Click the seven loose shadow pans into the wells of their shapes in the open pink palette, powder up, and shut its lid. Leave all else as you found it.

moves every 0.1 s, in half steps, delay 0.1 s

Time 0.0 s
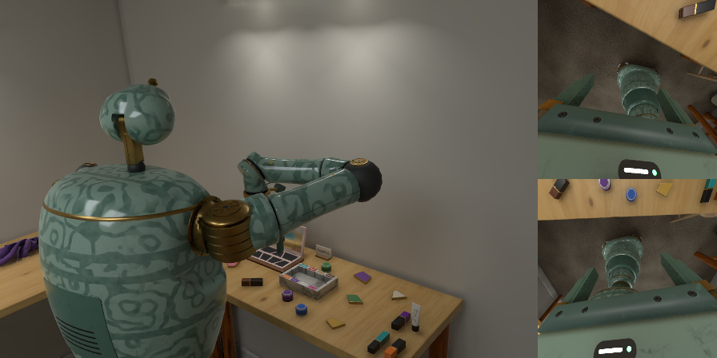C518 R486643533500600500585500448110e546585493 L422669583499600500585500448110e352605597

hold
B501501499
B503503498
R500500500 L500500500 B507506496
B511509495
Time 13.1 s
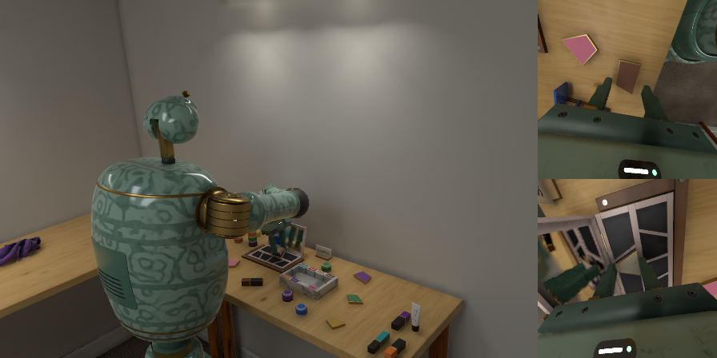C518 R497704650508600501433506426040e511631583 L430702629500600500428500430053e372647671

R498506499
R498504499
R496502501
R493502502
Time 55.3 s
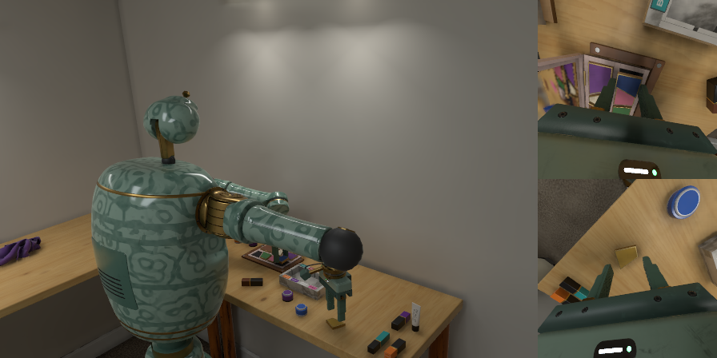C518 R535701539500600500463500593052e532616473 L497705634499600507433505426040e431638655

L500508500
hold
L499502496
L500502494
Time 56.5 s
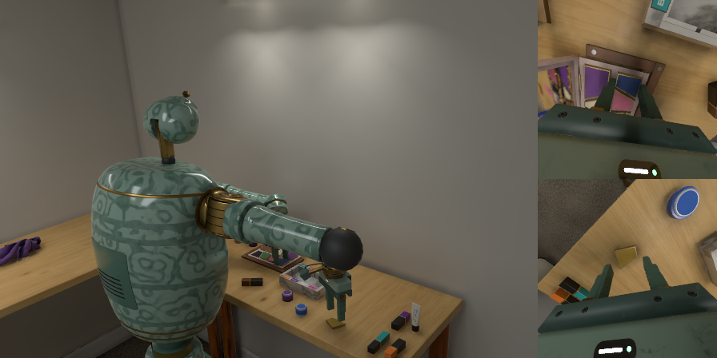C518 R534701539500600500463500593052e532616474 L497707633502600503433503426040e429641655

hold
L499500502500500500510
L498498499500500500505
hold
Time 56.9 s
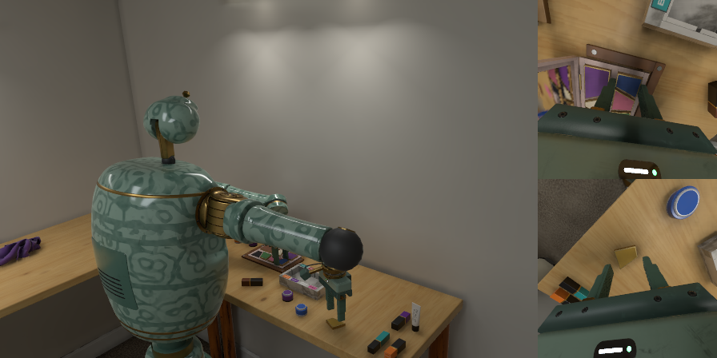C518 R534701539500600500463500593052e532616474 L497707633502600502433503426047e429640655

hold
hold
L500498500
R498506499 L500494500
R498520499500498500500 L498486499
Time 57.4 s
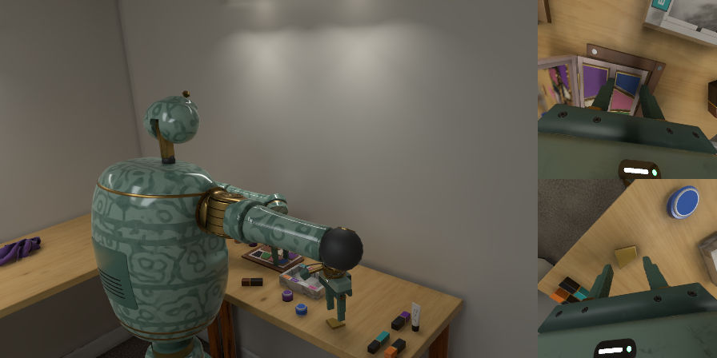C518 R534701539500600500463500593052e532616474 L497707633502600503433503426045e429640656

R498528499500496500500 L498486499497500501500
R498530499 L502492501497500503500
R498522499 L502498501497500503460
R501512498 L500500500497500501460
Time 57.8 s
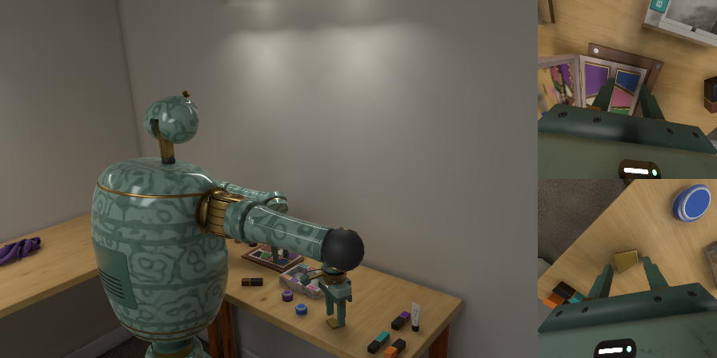C518 R534707539500600500462500592052e533618476 L497705633501600501433501426045e429639656

R500502500500500500460 L498504499500500500467
R498500499500500500460 L498508499
R498498499500500500460 L500516500
R498500499500500500490 L500524500
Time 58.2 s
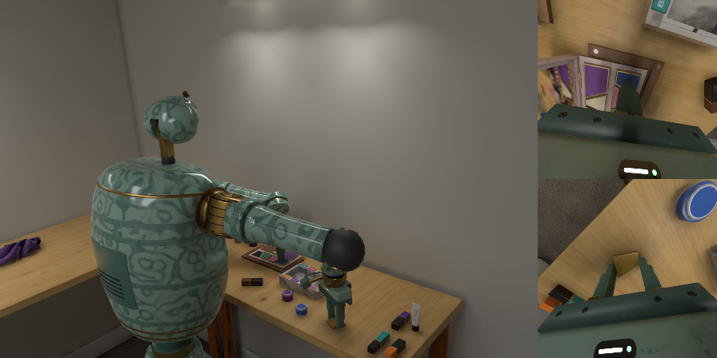C518 R534708539500600500462500592040e533618476 L497706633500600501433501426000e430640655

R500500500500500500490 L500526500
R502500501500500500490
hold
L497526501
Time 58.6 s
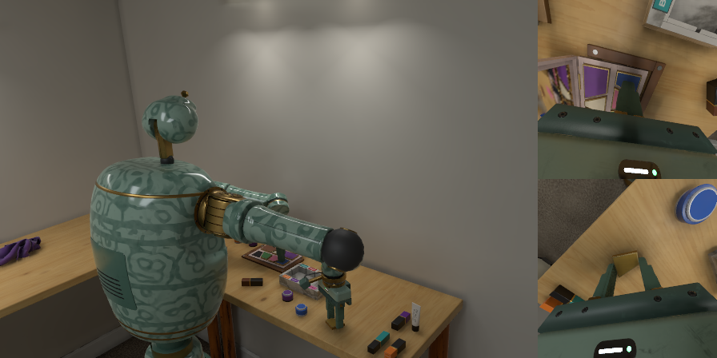C518 R534708539500600500462500592040e533618476 L497707633500600501433501426000e430640655

hold
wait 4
R503500503
hold
hold
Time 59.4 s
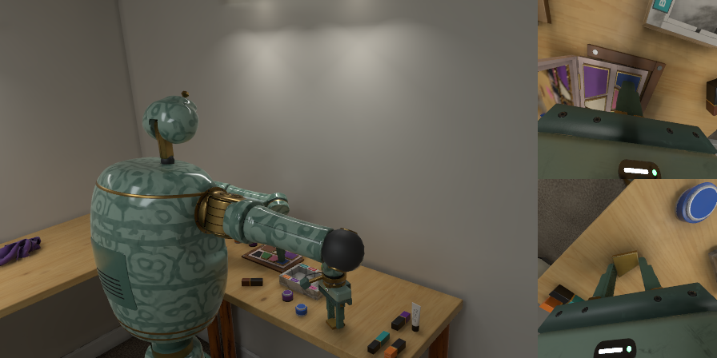C518 R534708539500600500462500592040e533618476 L497707633500600501433501426000e430640655

hold
R502478501 L498506499
R500454506 L497482501
R487434527500504500500 L487444507
R471430554500510500500 L472414516
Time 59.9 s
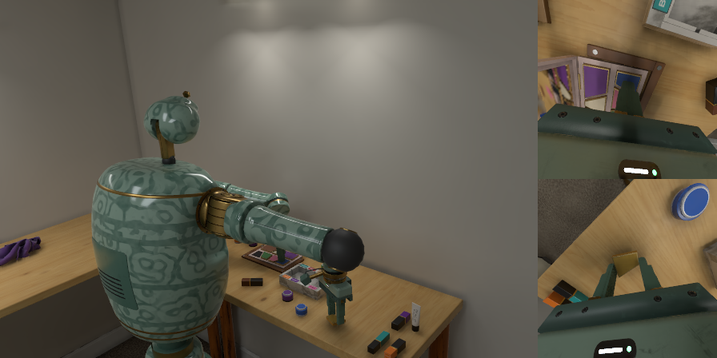C518 R534702540500600500462500593040e533617475 L497704634500600501433500426000e429637657

R455450584500520500500e542502568 L445414535
R446478605501528498500 L423430551
R441492614501532498500 L410442560
R436498616501536498500 L404450560497500501540
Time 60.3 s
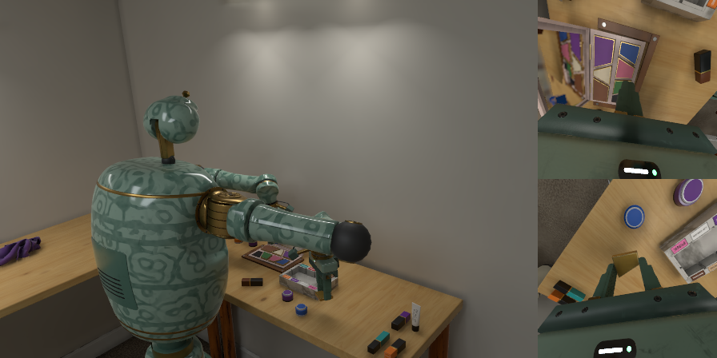C518 R527693555501600500474500597040e540618488 L487689640501600501433501426000e420630666

R439500615503536499500 L401452561497500501540
R439500613503536499500e511526640 L401452561499500502540
R439500613503536499500e496524639 L401452561499500502513
R439498615503536499500e485524636 L401452561
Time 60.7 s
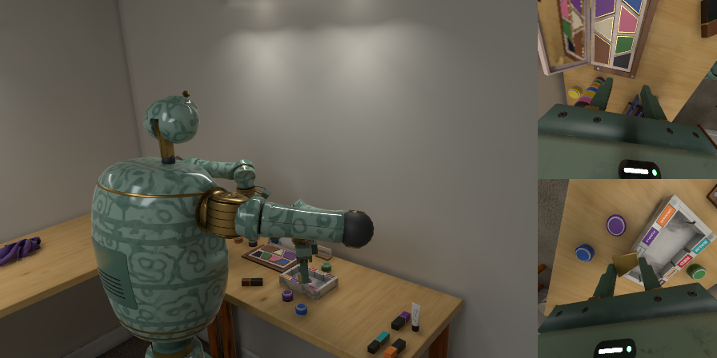C518 R513693583503600500504500600040e545625525 L464678654501600500433501426053e393621678

R438498612503534499500 L407456557
R439500613503534499500 L417460552
R440500611503536499500 L435468540
R440500611503536499500 L454478527
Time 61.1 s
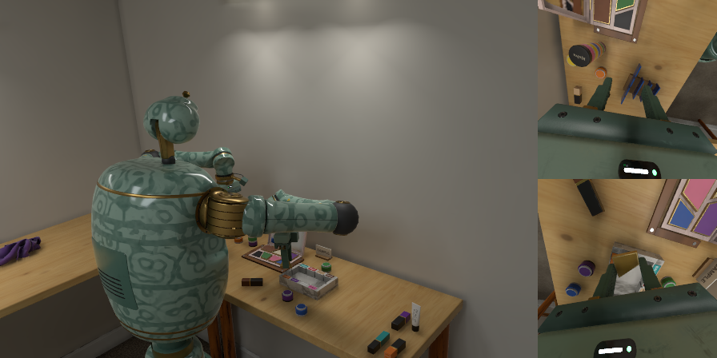C518 R502693604504600499526499597040e540629546 L448670665501600500433500426053e377617680

R442500612505534497500 L477490514
R442500612505534497500 L492496504
R442500612505536497500
R445504609503534499500
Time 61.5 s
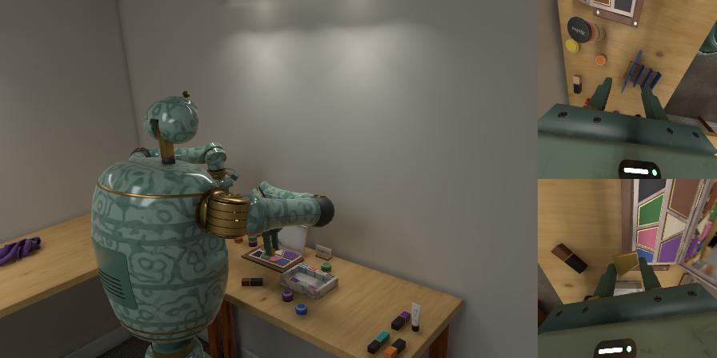C518 R487693631506600500553497585040e521632574 L442667669500600500433500426053e370615679

R448520599503526499500
R457538583503516499500
R476548551504508499500
R492546520
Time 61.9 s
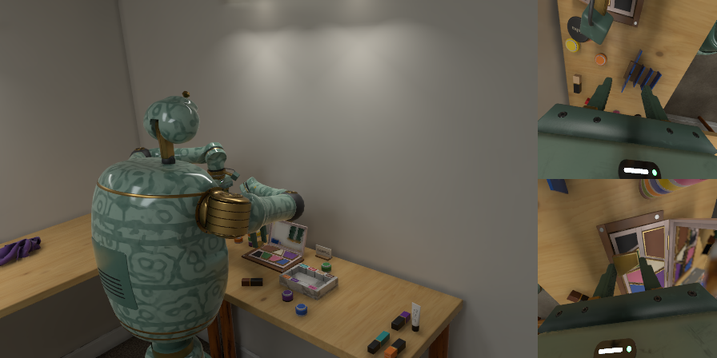C518 R477698651506600499567496574040e502635587 L442667669500600500433500426053e370615679

R503528503503500499500
R504510499
hold
hold
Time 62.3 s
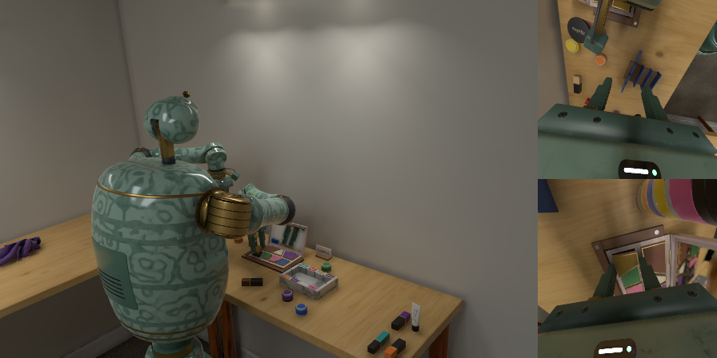C518 R477703652507600500567495574040e500637586 L442667669500600500433500426053e370615679

R501500498
hold
R499500497
L501500498
hold
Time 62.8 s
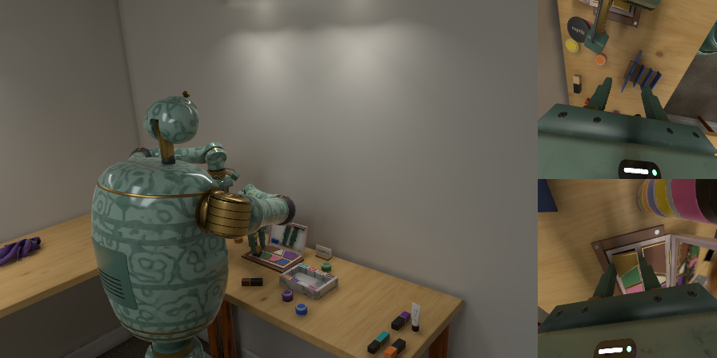C518 R477704652507600500567495574040e500638586 L442667669500600500433500426053e370615679

hold
hold
R504504495500498500500
R506508494501496498500
R504510495
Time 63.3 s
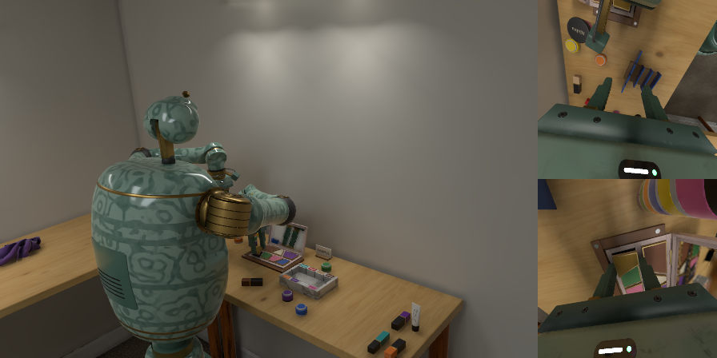C518 R477704652507600500567495575040e501638586 L442667668500600500433500426053e371615679

R501508498
R498506499
R498504499
R496504499
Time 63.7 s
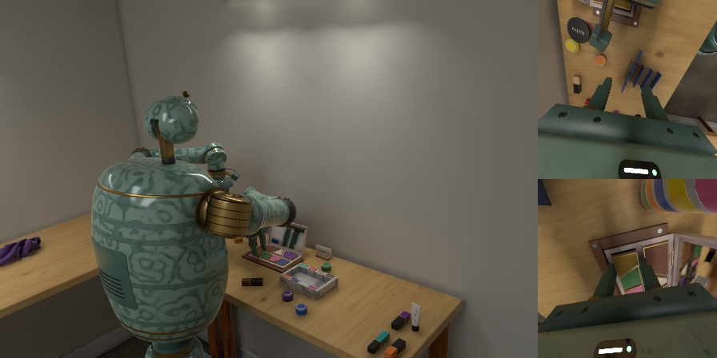C518 R478706652508600501566494575040e501639586 L442667668500600500433500426053e371615679

R494502498
R494500498499500502500
R494500498501500504500
R496500499502500507500
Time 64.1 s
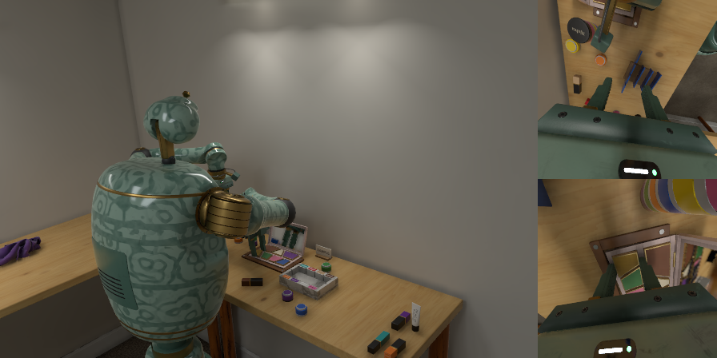C518 R477707651507600501566495575040e501639585 L442667668500600500433500426053e371615679

R499500497501500509500
R501502498
hold
hold
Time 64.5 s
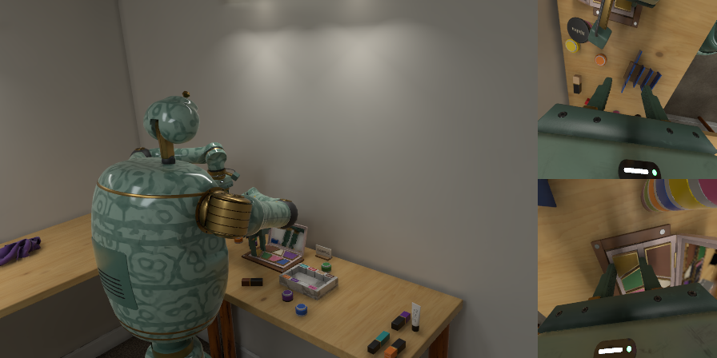C518 R477706651503600502566497575040e502640585 L442667668500600500433500426053e371615679

R500500500
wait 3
R500500500500500500510
R501500498500500500504
hold
hold
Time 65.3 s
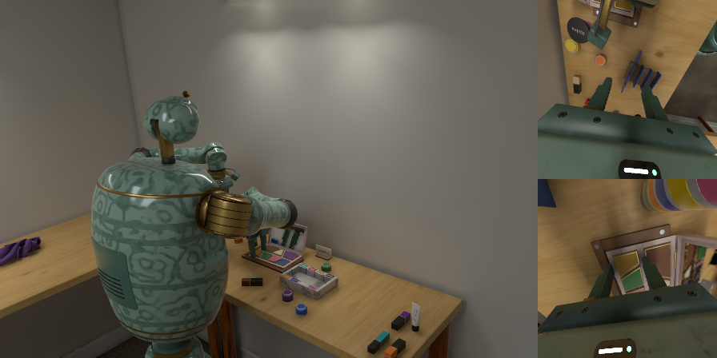C518 R477706651503600501566497575044e502640585 L442667668500600500433500426053e371615679

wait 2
R500496500
R500490500
R500486500499500502500
R500488500497500503500
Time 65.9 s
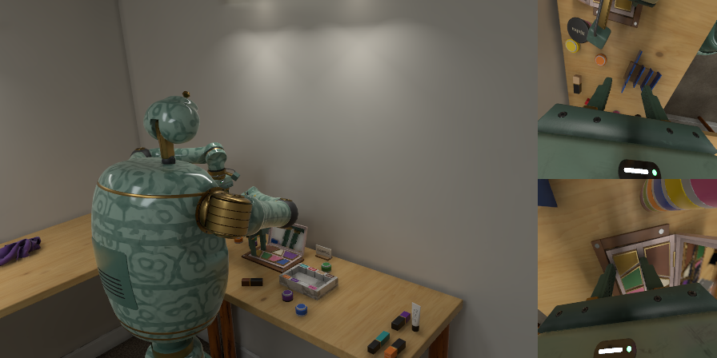C518 R477705651503600501566497575044e502639585 L442667668500600500433500426053e371615679

R500494500497500503460
R500498500497498501460
R500502500499500502461
R500506500500500500500
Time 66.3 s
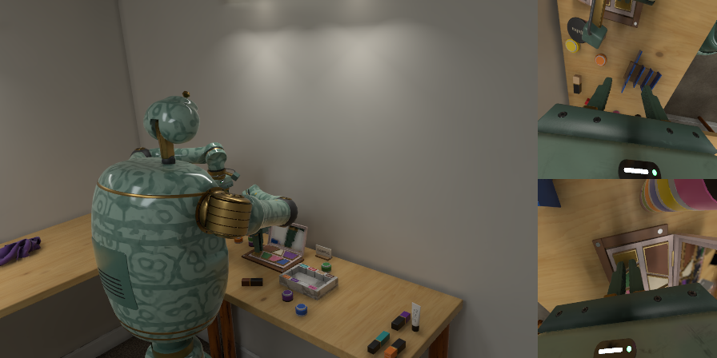C518 R477704652501600500566500575000e502639585 L442667668500600500433500426053e371615679

R501514498
R499524497
R501528498
R501528498 L500500500
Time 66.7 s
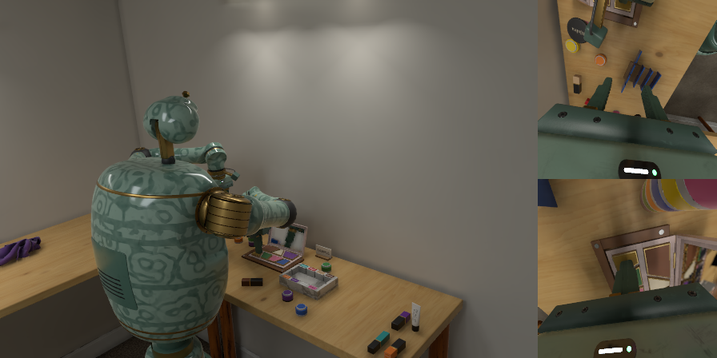C518 R477706652501600500566499575000e501640585 L442667668500600500433500426053e371615679

hold
hold
hold
R503506503
R508484509
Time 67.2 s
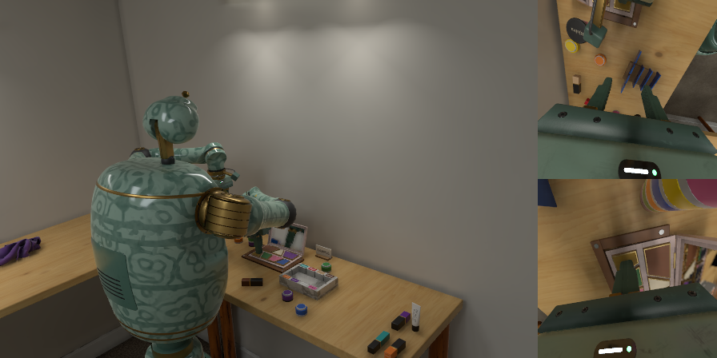C518 R477706652501600500566499575000e501640585 L442667668500600500433500426053e371615679

R516446517503500497500
R517410520508500494500
R521396521516500488500
R528398525520500483500
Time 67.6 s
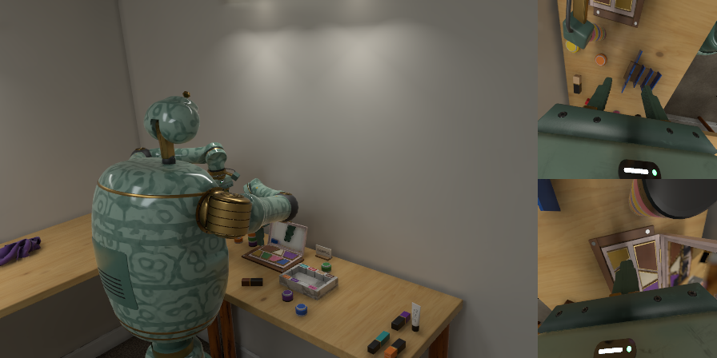C518 R480696655503600502566496575000e503634586 L442667669500600500433500426053e371615680

R543412537523500480500
R558428548523500480500e515446500
R575458555523500480500
R585488558522500482500e502486501
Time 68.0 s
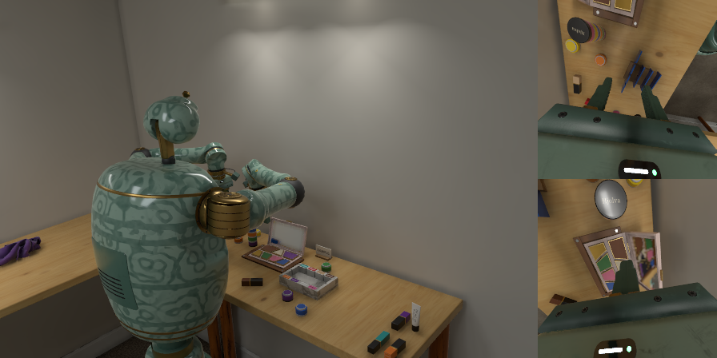C518 R489677662516597518564475573000e508622586 L442667668500600500433500426053e371615679

R581518555520500483500e495506503
R569536547517500486500
R540548527509500492500
R511548505
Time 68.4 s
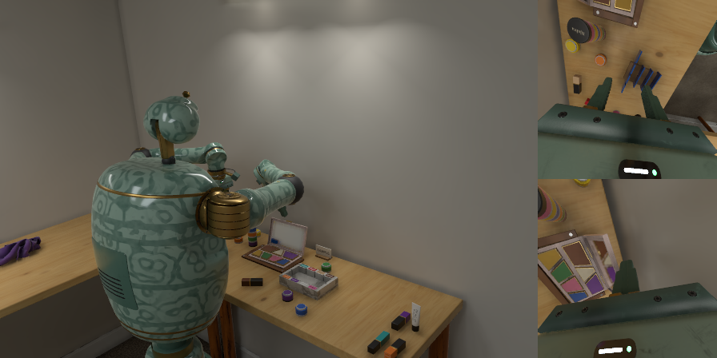C518 R505679674527591531560458568000e507622587 L442667668500600500433500426053e371615679

R488526486
R475498471499500502500
R463486457494500506500
R455488448491500510500
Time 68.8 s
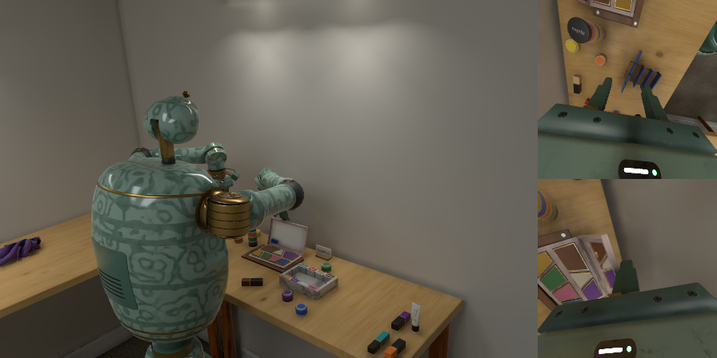C518 R504684672528590532560457568000e508625586 L442667668500600500433500426053e371615679

R450498445489500509500
R450506445489500509500
R452518445486500512500
R454526446483500516500
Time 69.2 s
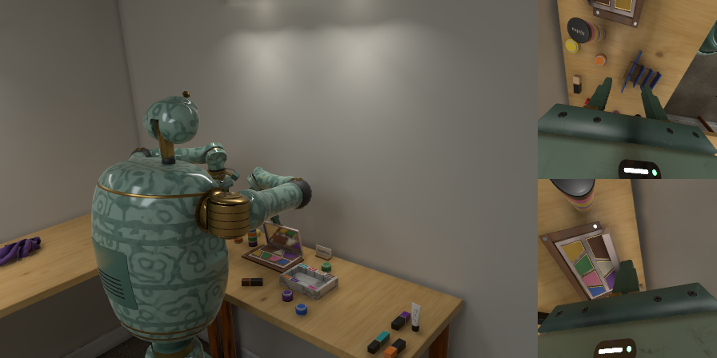C518 R493684660522594525562467571000e514624582 L442667668500600500433500426053e371615679

R455534450480500517500
R458540453478500518500
R463548457478500518500
R470554463479500519500
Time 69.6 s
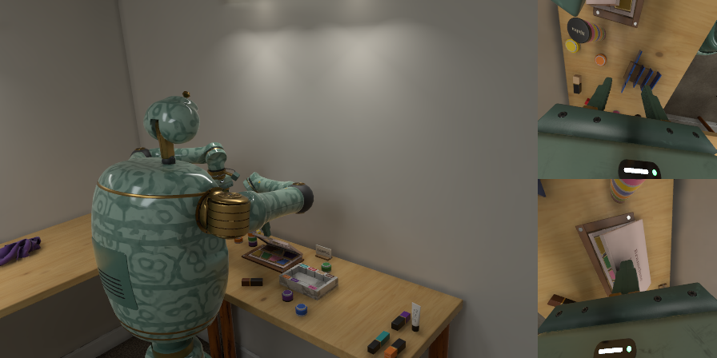C518 R485690651511599513565483574000e514627581 L442667668500600500433500426053e371615679

R477552474485500514500
R484544483489500509500
R490534491494500505500
R495526496
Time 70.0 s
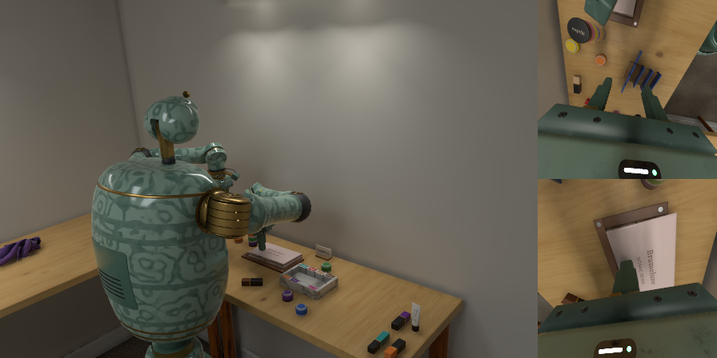C518 R480702645500600500566500575000e511635581 L442667668500600500433500426053e371615679

R501522498
R501518498
hold
hold
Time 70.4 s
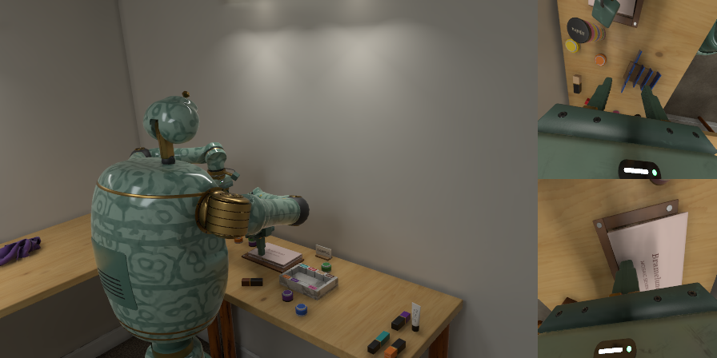C518 R480705644500600500566500575000e511636581 L442667668500600500433500426053e371615679

hold
hold
R502492501
R503470499
R504436493
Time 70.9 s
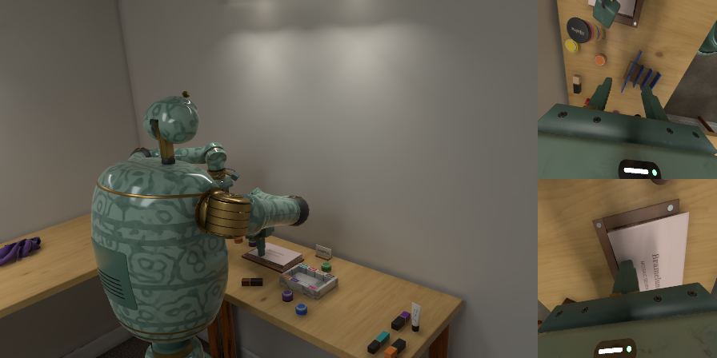C518 R480704644500600500566500575000e512635581 L442667668500600500433500426053e371615679

R508416480500500500540
R521420452500500500540
R533434427499500502540
R542452406499500502536
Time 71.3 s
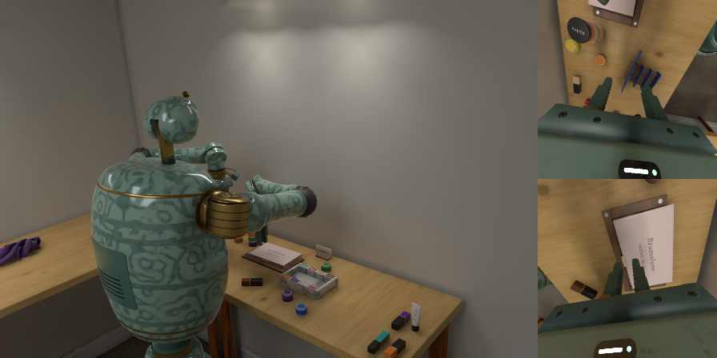C518 R483688637500600501566499575043e523626574 L442667668500600500433500426053e371615679

R544464399
R543472402498500499500
R540474414
R529482434
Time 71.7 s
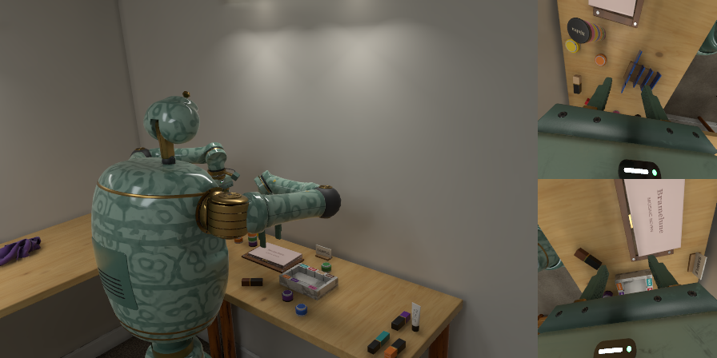C518 R491682619500600501566499575070e534623561 L442667668500600500433500426053e371615679

R521488454
R510494476
hold
hold
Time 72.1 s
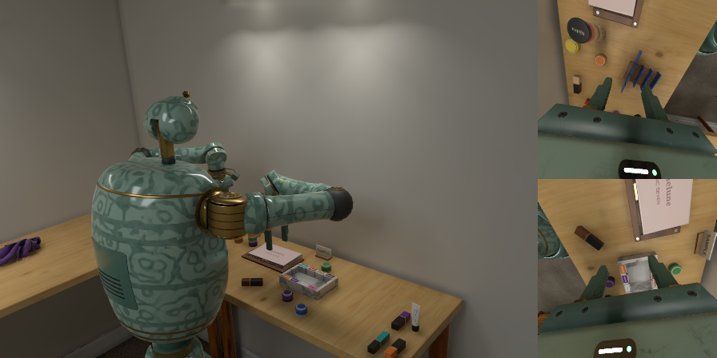C518 R496679609500600501566500575070e539621552 L442667668500600500433500426053e371615679

hold
hold
hold
hold
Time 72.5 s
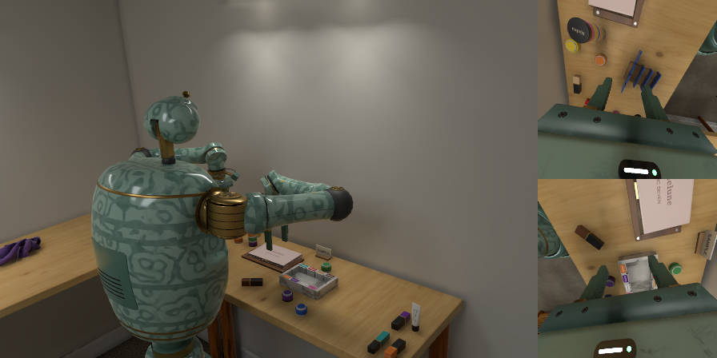C518 R496679609500600500566500575070e539621552 L442667668500600500433500426053e371615679

hold
hold
hold
hold
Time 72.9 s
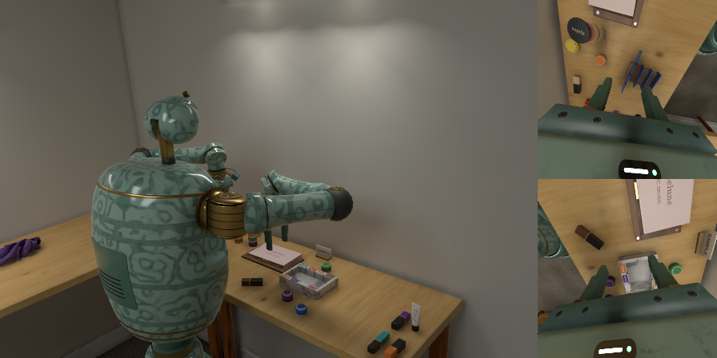C518 R496679609500600500566500575070e539621552 L442667668500600500433500426053e371615679

done
